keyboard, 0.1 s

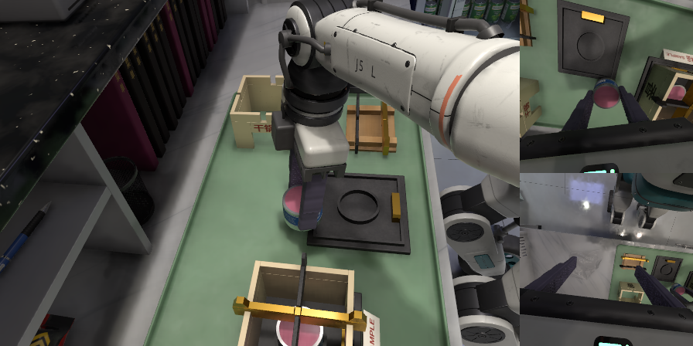R 259 203 718, 0 100 0, -20 0 -98, 128. L 9 449 349, -11 99 -2, 16 0 -99, 55. Base. Camera 529, -8 73 67, 99 11 0

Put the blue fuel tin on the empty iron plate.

L> d8 r1 w3 q4 x10
